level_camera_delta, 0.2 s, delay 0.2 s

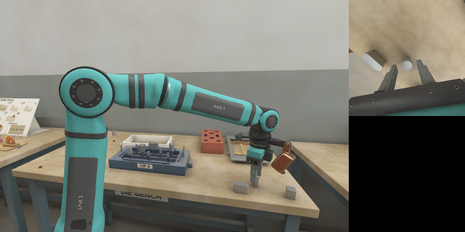R 305 364 584, 0 100 0, 67 0 74, 46. Camera 408, 0 21 98, 100 1 0

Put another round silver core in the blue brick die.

R500517501500500500500
